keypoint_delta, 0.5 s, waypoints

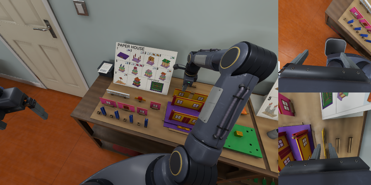R 288 603 529, 0 100 0, 29 0 96, 26. L -367 364 182, 0 100 0, 96 0 29, 110. Base. Camera 726, 0 78 63, 100 0 0

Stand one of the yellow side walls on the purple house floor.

R500537500 L500500500
